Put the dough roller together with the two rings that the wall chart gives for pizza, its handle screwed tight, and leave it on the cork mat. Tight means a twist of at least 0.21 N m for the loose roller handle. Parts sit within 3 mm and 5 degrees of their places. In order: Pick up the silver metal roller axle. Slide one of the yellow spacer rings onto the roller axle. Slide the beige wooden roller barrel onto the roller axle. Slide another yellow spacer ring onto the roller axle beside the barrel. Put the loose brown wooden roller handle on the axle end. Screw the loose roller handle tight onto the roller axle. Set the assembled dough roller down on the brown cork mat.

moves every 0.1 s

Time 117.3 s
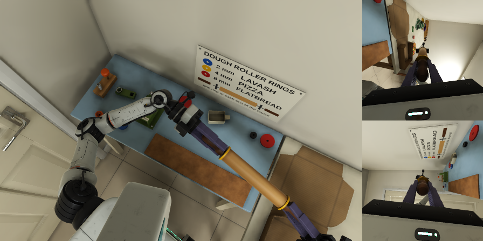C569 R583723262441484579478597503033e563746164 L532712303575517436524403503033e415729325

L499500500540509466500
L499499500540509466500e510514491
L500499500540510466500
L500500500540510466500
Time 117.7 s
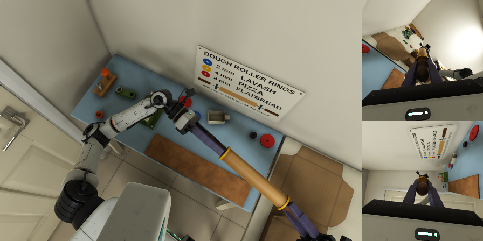C569 R583723262441484579478597503033e563746164 L532712303575517436471422445033e419734321

L499500500540509466500
L499499499540509466500
L499499499540510466500
L500500500540510466500
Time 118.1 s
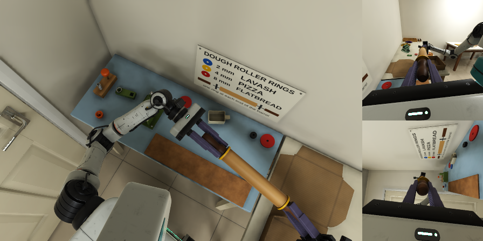C569 R583723262441484579478597503033e563746164 L532712303576517437437491423033e422738318

L499500500540510466500
L499500499540510466500
L499500499541510466500e510507492
L499499500541510466500
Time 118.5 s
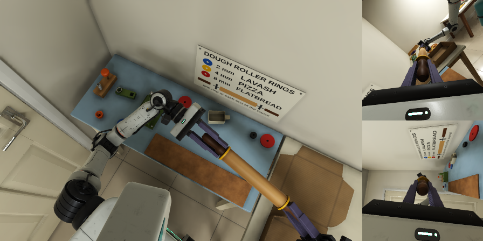C569 R583723262441484579478597503033e563746164 L532712302576516437444566450033e425741315

L499500500540510467500
L499500500540510467500
L500500500541509466500
L500500500538508469500
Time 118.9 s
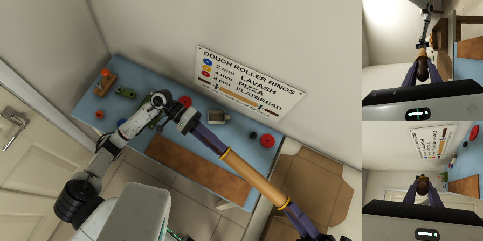C569 R583723262441484579477597503033e563745164 L532712302575516436486599509033e429743312

L499500500523505481500
L499500500508502494500
hold
hold
L500500500500500500513
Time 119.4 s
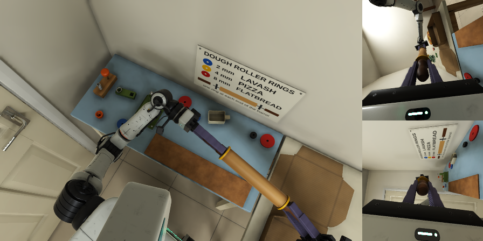C569 R583723262441484579477597503033e563745164 L532712302575516436497598522033e429744312

L500500500497500502500
L500499500483496515500e500499501
L500499499468493528500
L500500500461491533500
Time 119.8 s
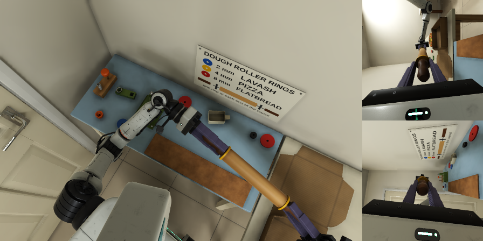C569 R583723261441484579478597503033e563745164 L532712302575517436475597496046e429743313

L500500500459491533500
L499500500459491533500
L500500500459491534500
L500499500460491534500e494495505
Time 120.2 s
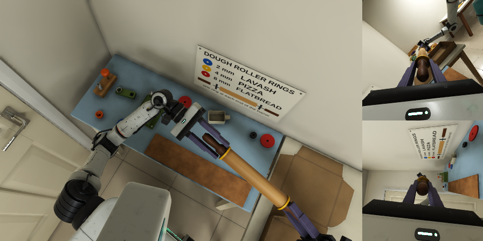C569 R583723261441484579478597502033e563745164 L532712302575517436438551440046e425740315

L500500500460491533500
L499500500459491533500
L499500500459491534500
L500500500460491534500
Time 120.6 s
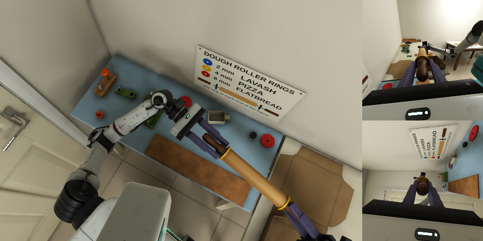C569 R583723262441484579478597502033e563745164 L532712302575517436441473424046e422738318

L500500500460491534500
L499499500460491534500
L499500500460491533500
L500499499460490533500e493493505
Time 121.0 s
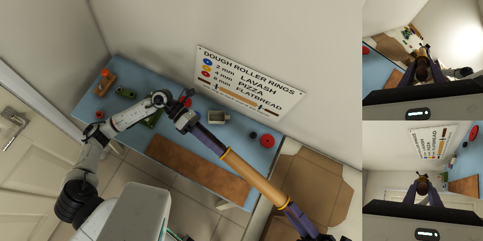C569 R583723262441484579478597503033e563745164 L532712302575517436482412456046e418733322

L500500499459491534500
L500500500459491534500
L500499501460491534500
L499500500460491534500
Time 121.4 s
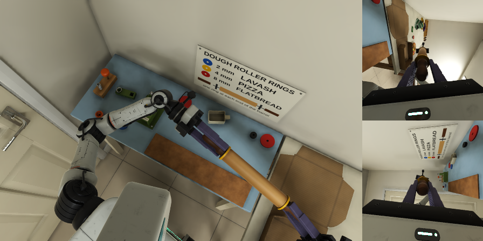C569 R583723262441484579478597503033e563745164 L532712302575517436535408517046e415729325

L499500500460491533500
L500500500460491533500
L500499500460491534500
L500500500460491534500
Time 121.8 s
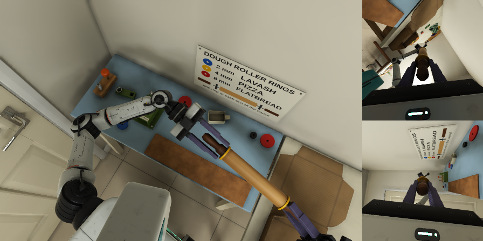C569 R583723262441484579478597503033e563745164 L532712302575517436565463567046e412723328

L499500500460491534500e495489505
L499500500460491534500
L500500499462492531500
L500500500477495519500
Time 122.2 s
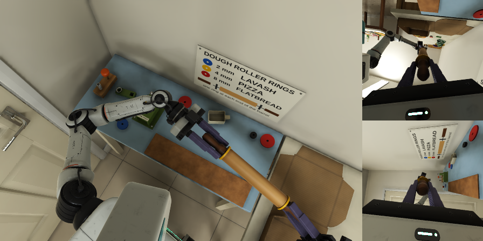C569 R583723262441484579478597503033e563745164 L532712302575517436554540574046e410717330

hold
L500500500499500501500
hold
hold
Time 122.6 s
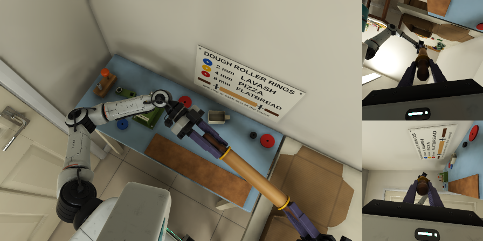C569 R583723262441484579478597502033e563745164 L532712302575517436550548572046e410716331

L500500500500500499500
L500500501500499499460
L500500501500499499460
L499500500500500500460
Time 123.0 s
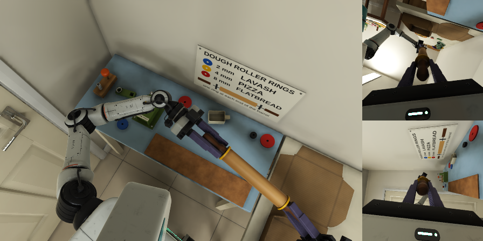C569 R583723262441484579478597503033e563745164 L532712303576516437550548572046e409717330

hold
L500500500503501497500
L500500500518504485467
L500500499533507473500
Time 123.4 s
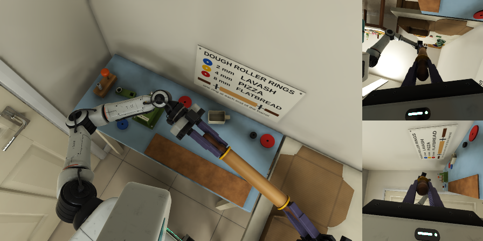C569 R583723262441484579478597503033e563745164 L532712303576516436559525577033e410718330

L500500499539508467500
L500500499540509466500
L500499500541509466500
L500500500541509466500
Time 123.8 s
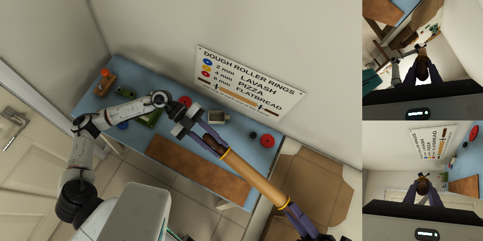C569 R583723262441484579477597503033e563745164 L532712303575516436561447559033e412724327

L500500500540508466500e507516491
L500500499540508467500
L500500500540508466500
L500500500541509466500
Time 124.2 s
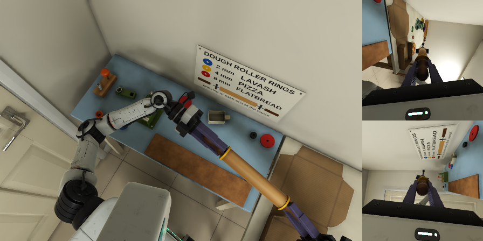C569 R583723262441484579478597503033e563745164 L532712303576516436523403504033e415730324

L500499500541509466500
L500500499540509467500
L500500499540509466500
L499500500541509466500e509512491
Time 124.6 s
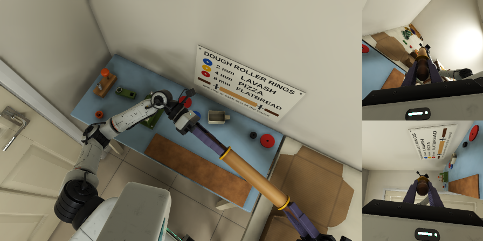C569 R583723261441484579477597503033e563745164 L532712303576516436471421446033e418734321

L500499500540509466500
L500500500540509466500
L500500499540508466500
L499500499540508466500
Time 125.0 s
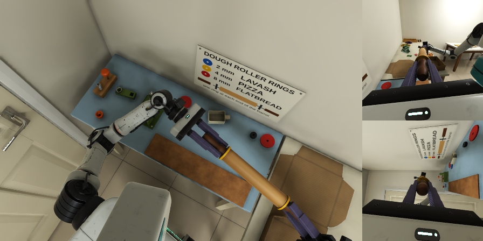C569 R583723261441484579478597503033e563745164 L532712303576516437437490423033e422739317

L500499500541509466500
L500499500541509466500
L500500500540509467500
L500500500540509466500e509507493
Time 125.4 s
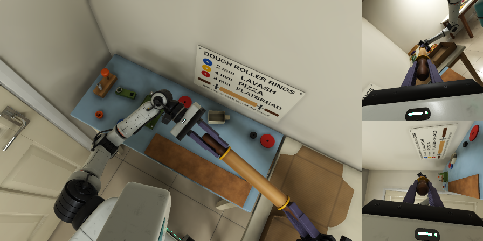C569 R583723262441484579477597503033e563745164 L532712303576516436444565449033e425741315

L500500500541509466500
L499499499541508466500
L499500499540508466500
L500500500538508469500e508505494
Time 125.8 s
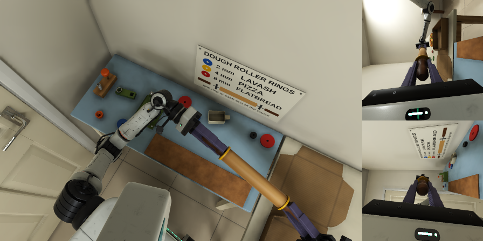C569 R583723261441484579478597503033e563745164 L532712303576516437486599508033e428744312

L500499500523505481500
L500500500508502494500
hold
L500500500500500500500
L500500500500500500513
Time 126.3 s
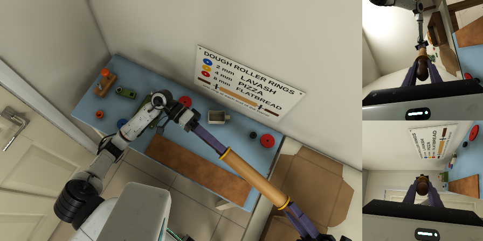C569 R583723262441484579478597503033e563745164 L533712303576516436498598521033e430745311

hold
L500499499497499503500
L500500499483496514500
L500500500468493526500
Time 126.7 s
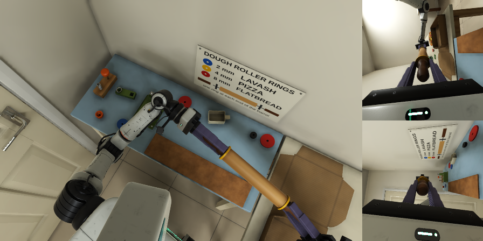C569 R583723261441484579478597503033e563745164 L533712302576516437482598503046e430744311

L499500500461492532500
L500500500460492533500
L500500500460492533500e495496504
L500500500460491533500
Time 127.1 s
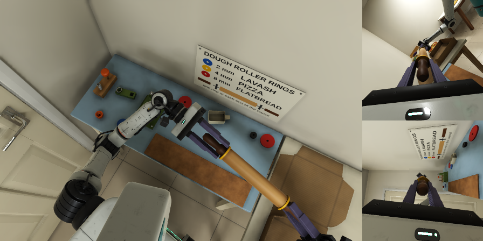C569 R583723261441484579478597502033e563745164 L533712303576516436442561446046e427742314

L499500499460491533500
L499499500461492533500
L500500500461492533500
L500500500460491533500
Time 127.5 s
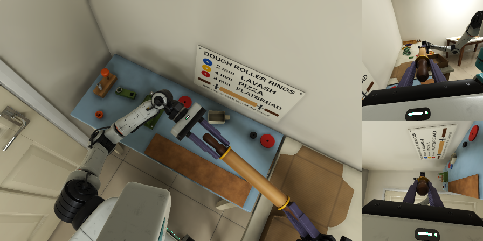C569 R583723262441484579478597502033e563745164 L533712302575517436438486423046e423739317

L499500500460491532500
L499499500460491532500e494495505
L500499500460492533500
L500500499460492533500
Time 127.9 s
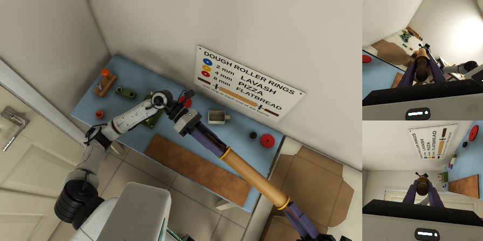C569 R583723262441484579477597502033e563746164 L533712302575516436472420447046e420736320

L500500500461491533500
L499500500461491533500
L500499500460492533500
L500500500460492533500
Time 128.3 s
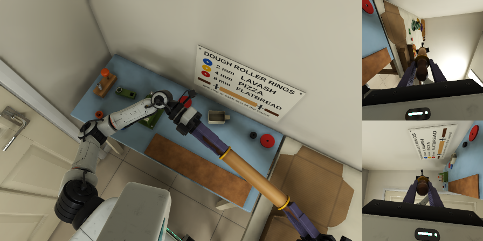C569 R583723262441484579478597503033e563746164 L533712302575516436524403504046e416731323

L500500500461491533500
L499500500461491533500e493491505
L499500500460491533500
L500500500460492533500
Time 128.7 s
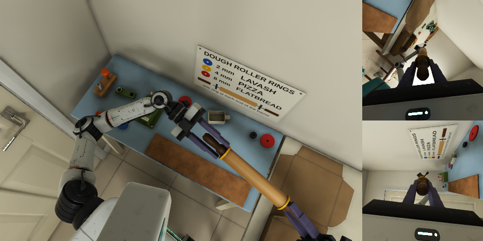C569 R583723262441484579478597503033e563746164 L533712302576516437561447559046e413726326

L500499500460492532500
L500500500463492530500
L499500500478495519500
hold
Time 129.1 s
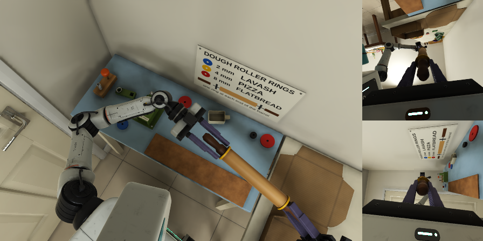C569 R583723262441484579478597503033e563746164 L533712302576516437564500577046e411721328

L500500500499500501500
L500500500
hold
L500500500501500500460
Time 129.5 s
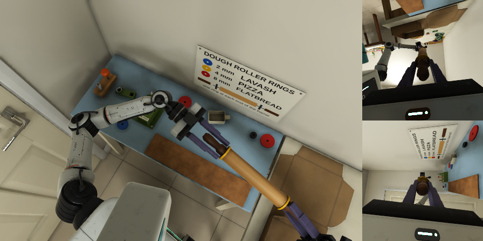C569 R583723262441484579478597502033e563746164 L533712303576516436564500577046e411721328

L500500500501500500460
L499500500500500499460
hold
L500500500503501498500
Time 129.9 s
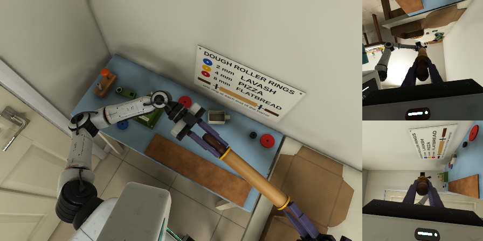C569 R583723261441484579478597503033e563746164 L533712303576516437564499577033e411722328

L500499499516504487490
L500500499530506475490
L500500499537508469490
L500500500538508468500
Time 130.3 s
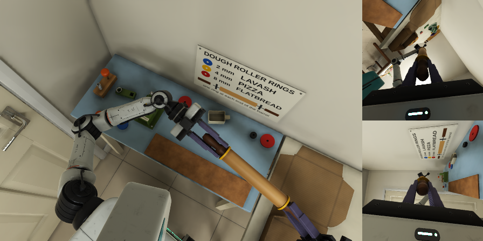C569 R583723261441484579477597503033e563746164 L533712303576516437559443556033e412725327

L500500500538508469500
L500499500538508469500e509514492
L500500500537508469500
L500501499537508469500
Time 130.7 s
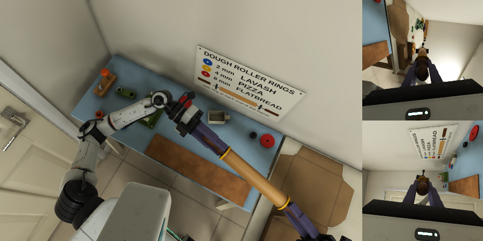C569 R583723261441484579477597503033e563746164 L533712303576516436524403505033e416731323

L500500499538508469500
L500499500538508469500
L500500500538508469500
L500500500538508469500
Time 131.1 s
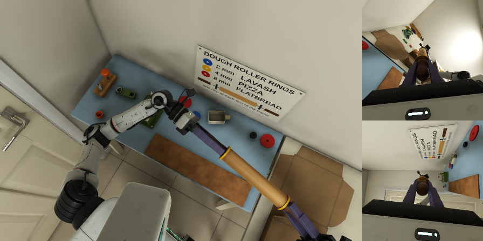C569 R583723262441484579477597503033e563746164 L533712303576516437475417450033e419735320

L500500500538508469500
L500500500538508469500
L500500500538508469500
L500500500538508469500e509509492
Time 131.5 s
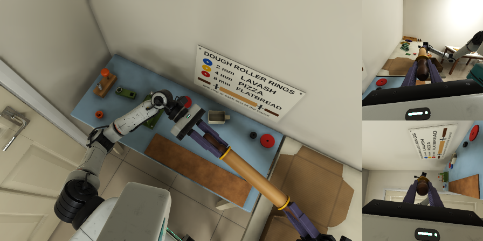C569 R583723262441484579477597503033e563746164 L533712303575516436440478423033e422738318

L500500500538508468500
L500500500537508469500
L500500500537508469500
L499500499535507471500
